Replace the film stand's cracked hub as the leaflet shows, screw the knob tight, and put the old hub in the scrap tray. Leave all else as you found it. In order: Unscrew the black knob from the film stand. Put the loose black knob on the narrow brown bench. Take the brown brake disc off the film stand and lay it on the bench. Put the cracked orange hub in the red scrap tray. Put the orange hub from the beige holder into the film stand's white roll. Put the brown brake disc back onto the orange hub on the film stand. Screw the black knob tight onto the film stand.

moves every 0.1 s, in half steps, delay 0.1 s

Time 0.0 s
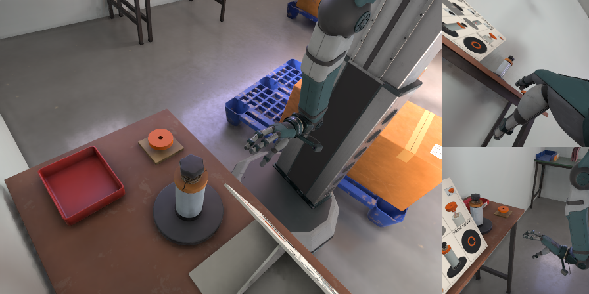C549 R547640368436554445451416474096t515488623i521606624m504606625e573550393

hold
R500506500
R500520500e502518501
R500536500e500536500
R500546500e502546501
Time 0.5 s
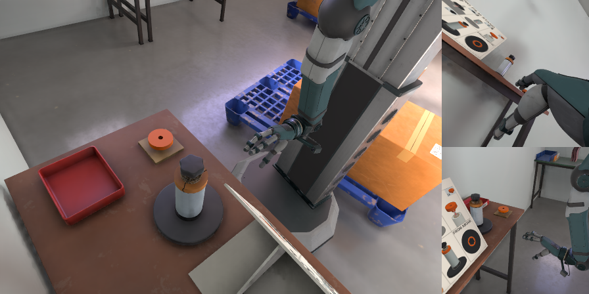C549 R547645368436554445451417474096t515488623i521606624m504606625e573554393

R500550500e508548507
R500546500e505544504
R500538500e495538496
R500522500e485526489
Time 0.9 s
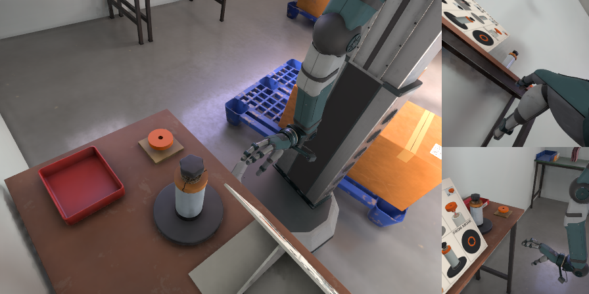C549 R547654368436554445452416474096t515488623i521606624m504606625e574564394

Re488512492
hold
hold
hold
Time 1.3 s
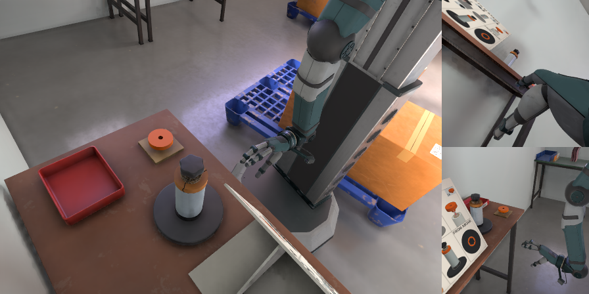C549 R547655368436554445452416474096t515488623i521606624m504606625e572565393

hold
Rm500499500
Ri498500500m500485500
Ri496500500m500453485
Ri495500500m501445465
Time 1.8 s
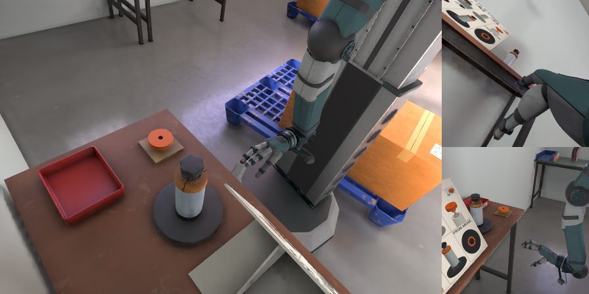C549 R547655368436554445452416474096t515488623i520606624m504596625e573565393

Rm502459453
Ri498500500m502482464
hold
hold
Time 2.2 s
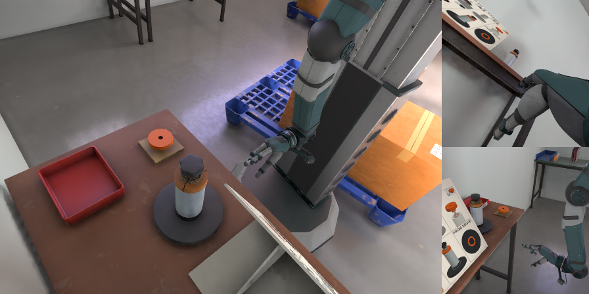C549 R547655368436554445452416474071t515488623i516604624m506544577e573565393

hold
R496498499503500492500t500511501i500489501
R492492497503502484500
R487478494504502476500t500514501i500487501
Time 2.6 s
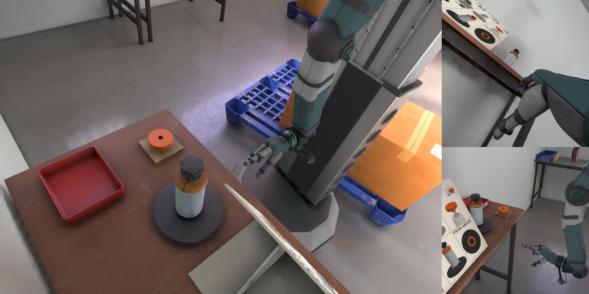C549 R547655368438557446448419473062t515494624i516598625m506543575e569563390

R484464492504502470500t500509500i500497500
R479446489503504465500t500511501i500488501m500500499
R475430487501506465500t500504500i500495500m500501500
R472412484497508465500t500502500
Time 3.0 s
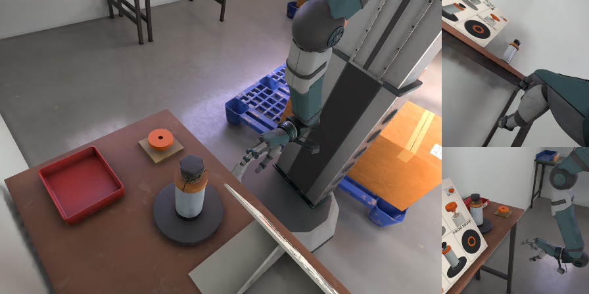C549 R543646366452571449430434473043t515507625i516587626m506543574e551547379

R468402481494508466500t500514499i500489499m500500499
R465398478493508470500t500500499i499500500m500499500
R462398475491508476500t500498500m500499500
R457400471489510477500t500493500m500500501
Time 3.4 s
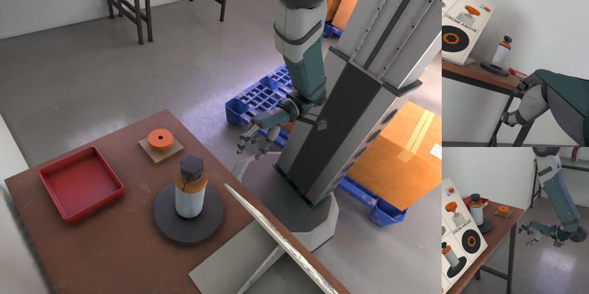C549 R537626362467579449415451480035t515513624i515582626m506543574e537521370

R454404468488510479500
R448410459487508481500
R446416454486508480500
R442422447486508480500
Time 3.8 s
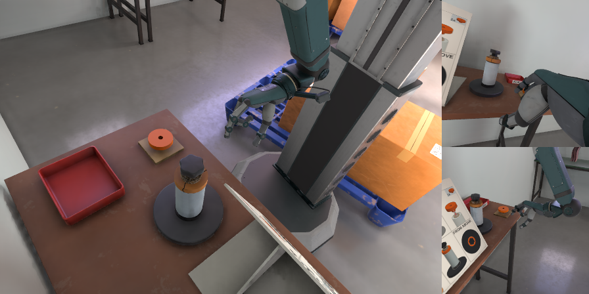C549 R527606354476579444407464489042t515508624i515586626m506543575e532494366

R439428442487508481500
R438434435488506479500
R439438431491506476500
R442438428494506475500
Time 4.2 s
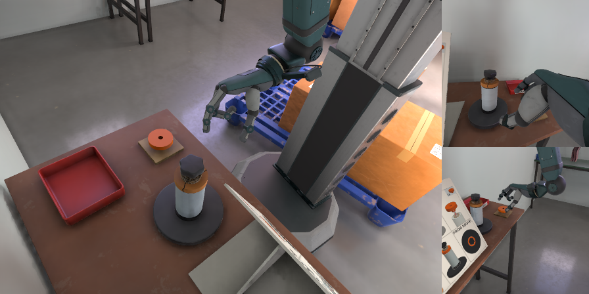C549 R515591341485576437402478497042t515508624i515586626m506543575e535470365

R448440428496506475500
R461450440499504478500
R474462458499504483500
R489480477501502490500
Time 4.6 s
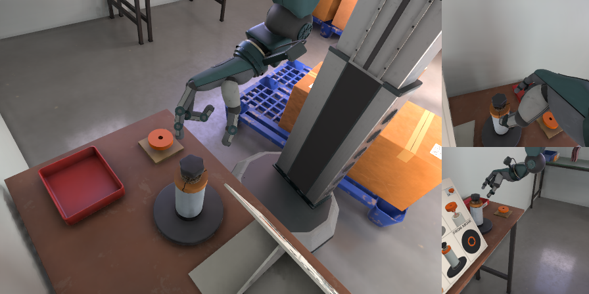C549 R506579327495576436400495502042t515508624i515586626m506543575e541453366

R496494492
R498500499500500500500
R500500500
hold
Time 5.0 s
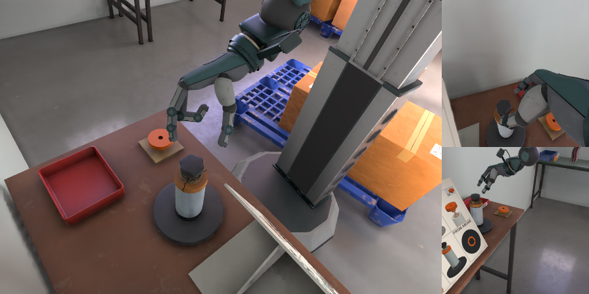C549 R505578325497577436400498502042t515508624i515586626m506543575e541452366

hold
R492518491t500506500i500496500
R486536480500498500500
R489538475500496500500i500496500
R495530477t500504500i500496500
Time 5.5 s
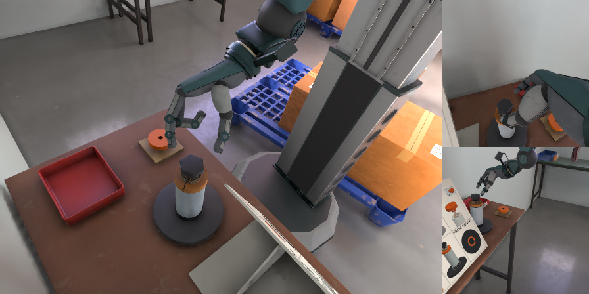C549 R503582322498577436400498501035t515512624i515582626m506543575e540458364

R499520483500496500500t500503500i500495500
R501514490t500503500i500495500
R500508494t500503500i500495500
R499504497t500504500i500494500
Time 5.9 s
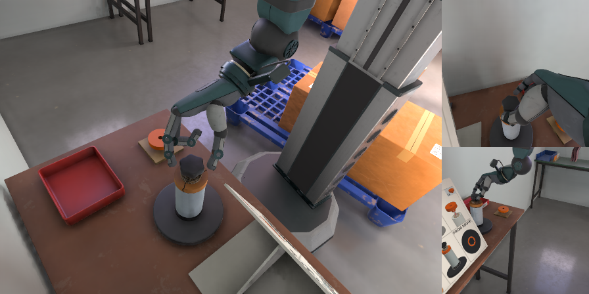C549 R503587319499577436400498499029t515516624i515577626m506543575e540461362

Rt500504500i500494500
R500500500t500504500i500494500
Rt500504500i500493500
Rt500504500i500499500
